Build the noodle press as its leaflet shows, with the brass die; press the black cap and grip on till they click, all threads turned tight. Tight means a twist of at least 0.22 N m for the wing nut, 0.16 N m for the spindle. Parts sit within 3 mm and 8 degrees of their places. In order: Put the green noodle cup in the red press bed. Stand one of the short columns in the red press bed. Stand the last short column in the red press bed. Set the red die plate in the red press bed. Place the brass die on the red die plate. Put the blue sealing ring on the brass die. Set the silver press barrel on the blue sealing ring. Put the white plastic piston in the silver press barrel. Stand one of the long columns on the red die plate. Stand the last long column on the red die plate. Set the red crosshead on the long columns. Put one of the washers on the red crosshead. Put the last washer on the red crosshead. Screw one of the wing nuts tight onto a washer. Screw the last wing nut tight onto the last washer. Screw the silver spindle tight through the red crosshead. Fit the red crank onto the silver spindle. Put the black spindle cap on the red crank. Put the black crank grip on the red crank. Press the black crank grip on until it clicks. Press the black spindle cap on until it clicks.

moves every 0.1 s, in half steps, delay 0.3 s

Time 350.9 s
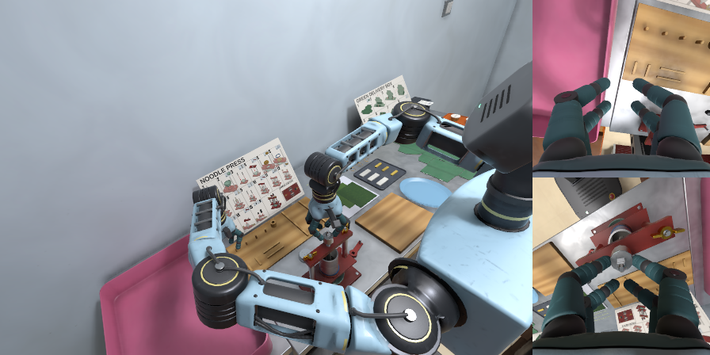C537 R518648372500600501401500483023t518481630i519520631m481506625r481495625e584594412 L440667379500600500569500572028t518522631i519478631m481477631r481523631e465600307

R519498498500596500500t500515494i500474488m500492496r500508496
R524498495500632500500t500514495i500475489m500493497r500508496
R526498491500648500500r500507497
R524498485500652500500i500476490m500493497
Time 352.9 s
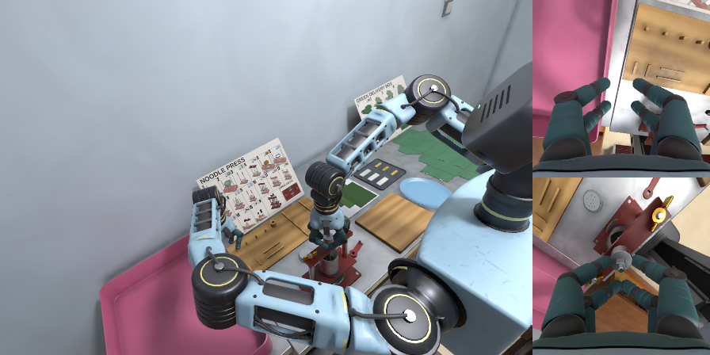C537 R517648363500600499592499460024t518480630i519520631m481507626r481494626e583572398 L440667379500600500569500572028t518522631i519478631m481477631r481523631e465600307

R497498522500652500500
R501498524500652500500e503470460
R506498525502654499500
R512498523502654499500
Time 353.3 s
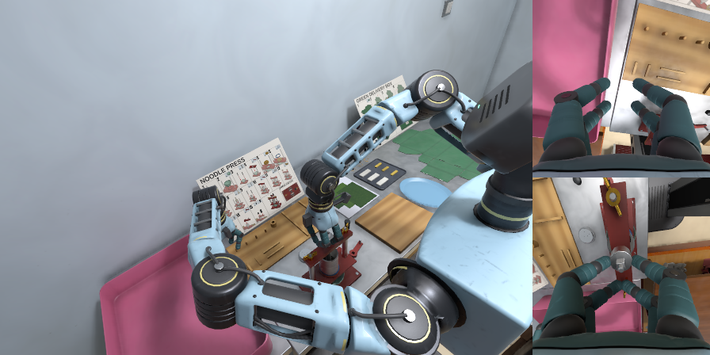C537 R515649366500600499528500404024t518480630i519520631m481507626r481494626e583568392 L440667379500600500569500572028t518522631i519478631m481477631r481523631e465600307

R516498521500646500500t500510497i500482494m500495498r500505498
R515498514500604500500t500503499i500494498m500498499r500502499
R512498506500560500500t500499500i500501500m500501500r500499500
R507498502t500497500i500503500m500503500r500497500
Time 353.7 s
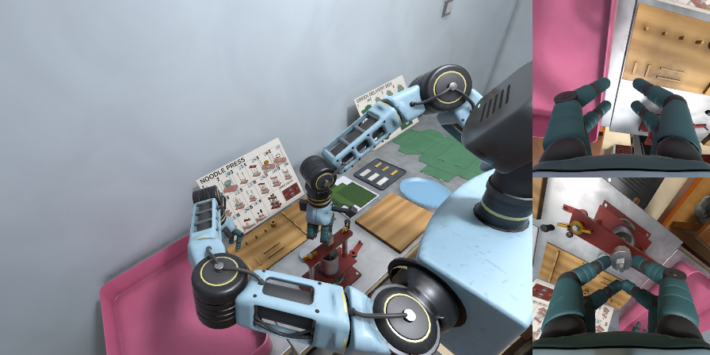C537 R515649370500600500443500418024t518480630i519520631m481507626r481494626e584562385 L440667379500600500569500572028t518522631i519478631m481477631r481523631e465600307

Rt500495500i500504500m500505500r500495500
Rt500493501i500505500m500512503r500487503
Rt500497501i500503500m500514504r500486504
Rm500512504r500487504
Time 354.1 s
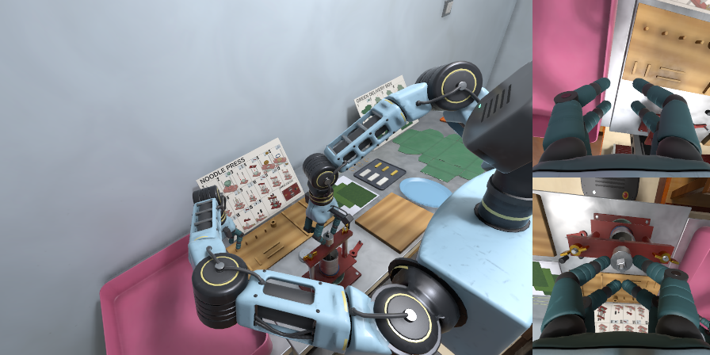C537 R516648371500600500424500435030t518477630i519524631m481509626r481492626e585560383 L441667379500600500569500572028t518522631i519478631m481477631r481523631e465600307

Rm500508502r500491502
R502500496500474500500m500505501
R497500490500432500500
R494498485500390500500
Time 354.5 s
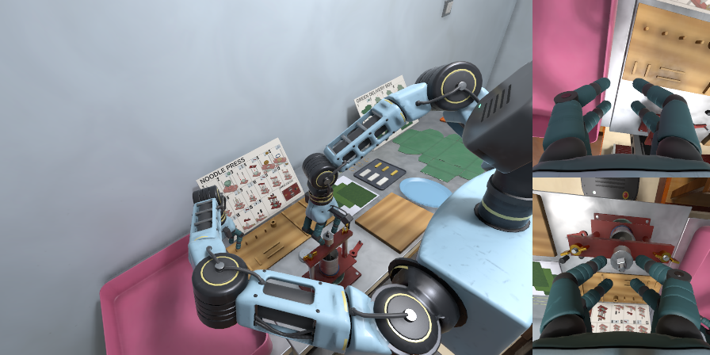C537 R516648371500600500424500435037t518474631i519526631m481523630r481477630e585560383 L440667379500600500569500572028t518522631i519478631m481477631r481523631e465600307

R493498480500368500500
R496498478500360500500r500499501
R502500476500360500500
R508500477500358500500
